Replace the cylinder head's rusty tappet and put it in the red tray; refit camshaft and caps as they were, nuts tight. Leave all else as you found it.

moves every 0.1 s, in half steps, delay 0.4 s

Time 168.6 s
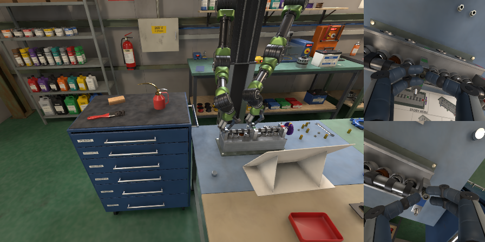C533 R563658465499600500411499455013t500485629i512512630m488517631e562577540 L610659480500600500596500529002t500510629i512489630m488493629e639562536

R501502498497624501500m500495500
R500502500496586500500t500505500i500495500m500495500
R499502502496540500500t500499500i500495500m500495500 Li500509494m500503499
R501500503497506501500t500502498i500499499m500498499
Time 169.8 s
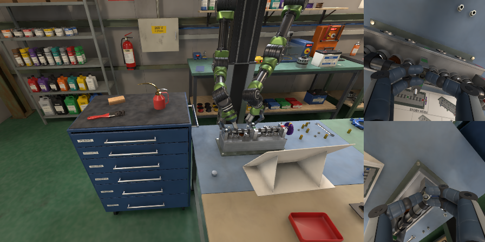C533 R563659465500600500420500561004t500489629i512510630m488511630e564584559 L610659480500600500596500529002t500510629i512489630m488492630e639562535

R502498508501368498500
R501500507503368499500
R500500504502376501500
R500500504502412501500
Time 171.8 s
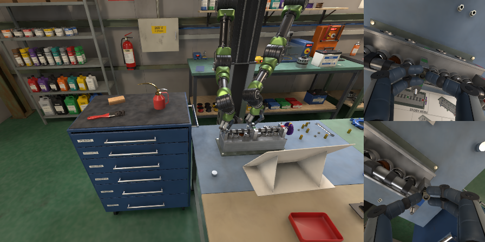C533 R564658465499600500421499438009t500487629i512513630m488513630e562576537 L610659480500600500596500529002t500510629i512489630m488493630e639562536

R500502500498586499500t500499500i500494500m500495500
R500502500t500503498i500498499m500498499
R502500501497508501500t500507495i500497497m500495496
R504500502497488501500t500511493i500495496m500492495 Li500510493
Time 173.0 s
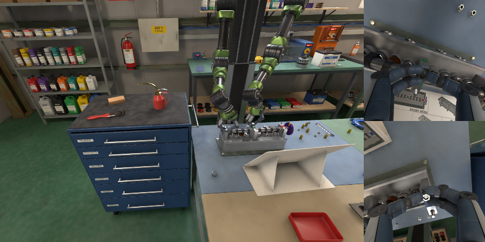C533 R564659465499600500400499507004t500490629i512510630m488511631e562581549 L610659480500600500596500529002t500510629i512489630m488493629e639562535

R500500504502412501500t500507497
hold
hold
hold
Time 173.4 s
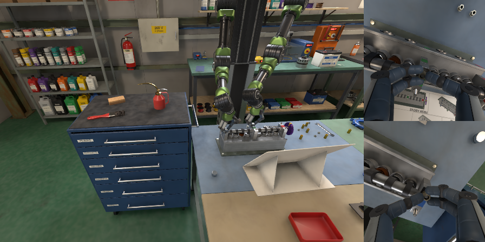C533 R564659465500600499418499442003t500491628i512510631m488511631e562576537 L610659480500600500596500529002t500510629i512489630m488493629e639562536

hold
R501498503500506500500t500503498i500496498m500496497 L503496506498504499500t500496498i500505497m500501500
R503498504500516500500t500500499i500499500m500499500 L504496505498516499500t500501500i500501500m500501500
R502496501498552499500t500498500i500502500m500501500 L503494504500556500500t500502500i500499500m500499500
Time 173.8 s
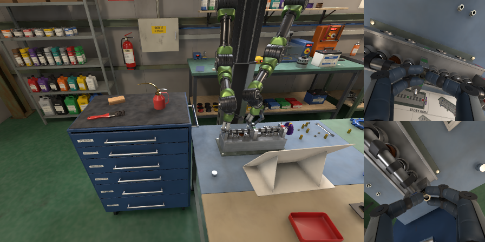C533 R563659466500600500455500411002t500491628i512510630m488511631e563573532 L610659480500600500596500529002t500510629i512489630m488493629e639562536

R502494501498590499500t500497500i500503500m500503500 L501494503500600500500t500503500i500497500m500497500
R502494501498620499500t500496500i500505500m500505500 L502494501500632500500t500504499i500496499m500496499
R502494501500630500500 L502494501500644500500t500505500i500495499m500493500
R502496501500632500500t500497500i500503500 L502494501498646499500t500505500m500492501
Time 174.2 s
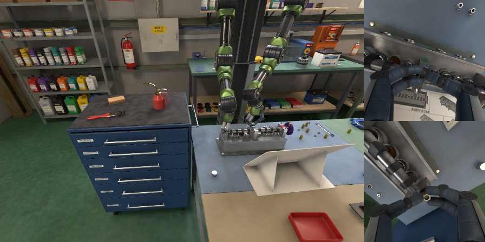C533 R563659466500600500450500413004t500490628i512510631m488511631e563574532 L610659480500600500597500524003t500510629i512489631m488492630e640563537

R503496499498632499500 L501496498497648501500t500503501i500499500m500493501
R502498496498632499500t500498501 L500498496497648501500m500497501
R502498496498630499500t500503501i500496500m500495500 L498498495497646501500t500496500i500504500m500504500
R502500496498622499500i500495500 L498500495497636501500t500495500i500505500m500505500
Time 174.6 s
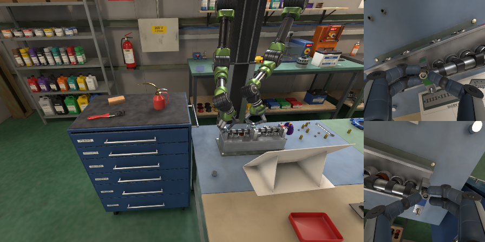C533 R563658466499600500407500464012t500486628i512515631m488516631e562578540 L609658480500600501587501451013t500515629i512484630m488487629e646573548

R501500498497612501500t500504501i500495500m500495500 L497500496496624503500t500495500m500505500
R500502500496588500500t500505501i500495500m500494500 L499500497496598503500t500495500i500505500m500505500
Rt500505500i500495500m500494500 L500500500t500495500i500501500m500505500
R501502503497518501500t500501499i500499499m500499499 L502500501496520503500t500495500i500499500m500505500
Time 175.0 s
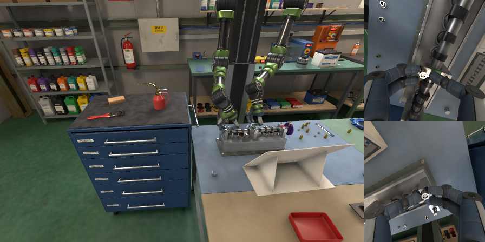C533 R563658465500600501408499540011t500486629i512514631m488515631e563582553 L609658479501600502519502402014t500516629i512485630m488485630e657580560

R502502501499498502500t500503497i500497498m500497497 L501500498499500502500t500501500m500505500
R502500501499476502500t500506495i500496497m500496496 L502500496499476502500t500499499i500503499m500501499
R504498500500444500500t500507495i500495497m500495497 L504498497500440500500t500496497i500505498m500502498
R504496502500412500500t500506496 L505498498500404500500t500494496i500507497m500504497
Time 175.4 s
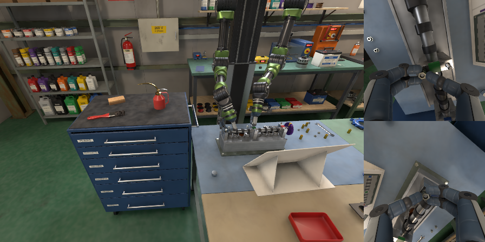C533 R563658465501600500437500577005t500488631i512511632m488511632e565585562 L608658479501600500468501405005t500510630i512487631m488489631e663582564

R505496503500392500500 L507496499500380500500t500494496
R504496505500380500500 L508496502498368499500
R504496505500376500500 L510496503498362499500t500495497
R502496505501374498500 L509496505498360499500
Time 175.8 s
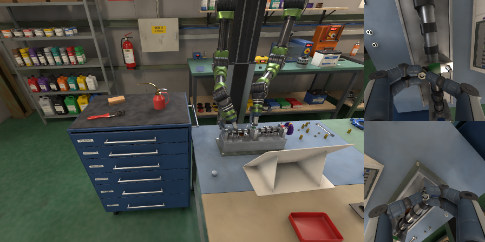C533 R563658465500600500423500564005t500489629i512511631m488511631e565584560 L608659479500600501487501401004t500510629i512487631m488490631e662582564

R502496505501374498500 L508496506498362499500
R501496503501380498500 L507496508499362497500
R501496503500406500500 L504496509501362498500
R499494502502438501500 L504496509501370498500
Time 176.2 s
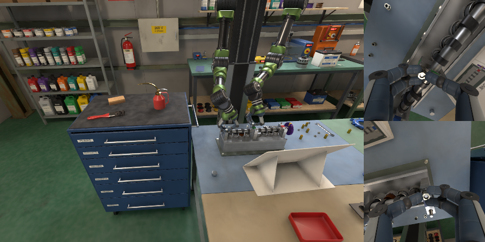C533 R564659465499600500400499500004t500489628i512513631m488508630e562581550 L609659479499600501560501420004t500509629i512487631m488490631e654579557

R500488500502468501500 L502496508501400498500
R500484500 L501496507501436498500
R500476500 L500492504
R500472500 L500486504502488501500
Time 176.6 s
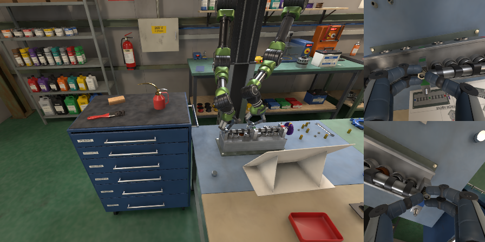C533 R564659466500600499418500443001t500490628i512511631m488506629e562577538 L610658480499600499598501480003t500509628i512487631m488490631e645571546

R500468500t500504498i500492495m500499499 L500478504
R501478503i500493496m500498500 L502476505t500498500
Rt500504499 L503478504m500503498
L502482501t500499500i500505497
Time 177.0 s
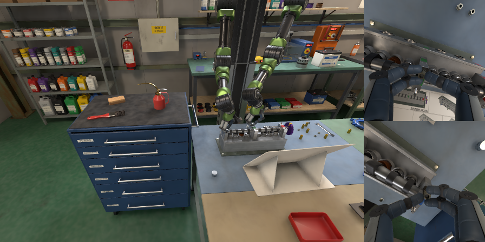C533 R564657466500600501427501432001t500491628i512511632m488507629e562576536 L610658480501600500596500528003t500509628i512487631m488490631e640564537

hold
L502494501
hold
hold
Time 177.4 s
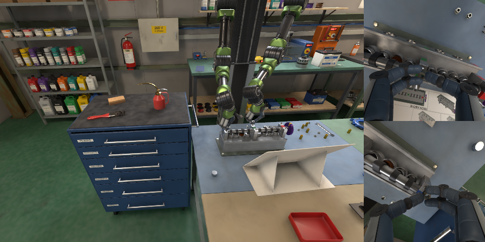C533 R563654466500600500427500432001t500491628i512511632m488507629e562576537 L610655481500600500596500529003t500509629i512487631m488491631e642565539

hold
hold
hold
L504498502
hold
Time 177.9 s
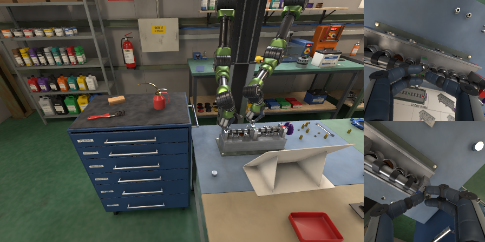C533 R563654466500600500427500432001t500491628i512511632m488507629e562576537 L609654480500600500596500528003t500509628i512488631m488491631e642566539

hold
Ri500492494
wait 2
R502490501500514500500 L502488501498514499500
R502482505500532500500 L502480505498530499500
R500476521498556499500 L501476523500556500500
R499478545498576499500 L502480547500576500500
